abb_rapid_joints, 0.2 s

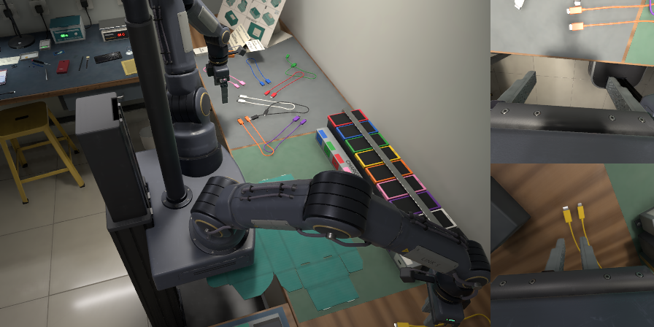R joints 42 36 12 79 -29 58 -172, 458 -507 125, 0 0 -100, 45 89 0, 22. L joints 57 -2 5 126 -19 41 -39, 214 438 164, 0 0 -100, 0 -100 0, 110. Torso joints 552. Base. Camera -35 -750 998, 19 68 -71, 96 -29 -2
T_ROB_R: MoveAbsJ [41.9,36.0,12.1,78.7,-28.5,58.1,-172.3], vmax, fine, tool0;
T_ROB_R: g_MoveTo 21.8;
T_ROB_L: MoveAbsJ [56.7,-1.7,4.8,126.4,-18.7,40.9,-39.2], vmax, fine, tool0;
T_ROB_L: g_MoveTo 110.0;
Set_torso [552.2];
Set_base [0.0,0.0,0.0];

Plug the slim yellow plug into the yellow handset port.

T_ROB_R: MoveAbsJ [42.0,36.4,12.0,78.8,-28.7,57.5,-172.2], vmax, fine, tool0;
Set_base [-0.1,0.0,0.0];
